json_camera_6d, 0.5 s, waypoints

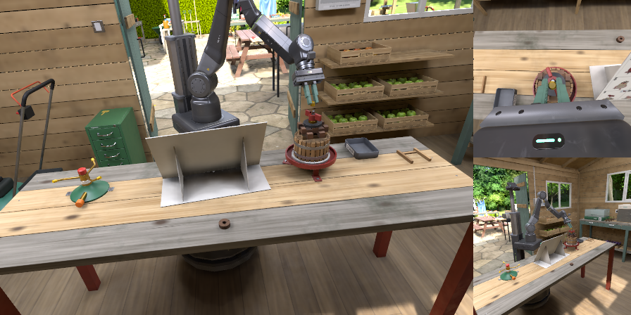R 291 -217 1094, 17 98 -12, -98 15 -13, 16. Base. Camera 663, -7 -87 -50
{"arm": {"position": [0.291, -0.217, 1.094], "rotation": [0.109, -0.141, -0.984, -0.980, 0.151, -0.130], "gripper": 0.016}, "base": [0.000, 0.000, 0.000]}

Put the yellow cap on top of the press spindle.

{"arm": {"position": [0.293, -0.204, 1.087], "rotation": [0.109, -0.141, -0.984, -0.980, 0.150, -0.130], "gripper": 0.000}, "base": [0.000, 0.000, 0.000]}
